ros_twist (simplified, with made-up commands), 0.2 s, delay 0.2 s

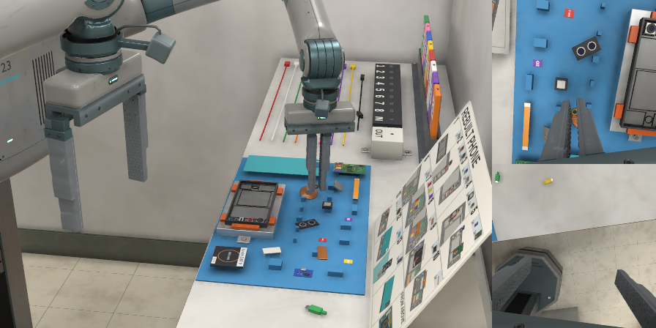R 523 -323 314, 0 0 -100, 0 -100 0, 128. L 569 296 45, 0 0 -100, -85 -52 0, 9. Base. Camera 1047 -1011 768, -39 81 -44, 90 43 -1

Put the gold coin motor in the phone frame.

right_twist: {linear: {x: -0.002, y: -0.001, z: 0.001}, angular: {x: 0.00, y: 0.00, z: 0.00}}
right_gripper: {position: 0.128}
left_twist: {linear: {x: -0.178, y: -0.041, z: 0.005}, angular: {x: 0.00, y: 0.00, z: 0.00}}
left_gripper: {position: 0.009}
cmd_vel: {linear: {x: 0.000, y: 0.000}, angular: {z: 0.00}}
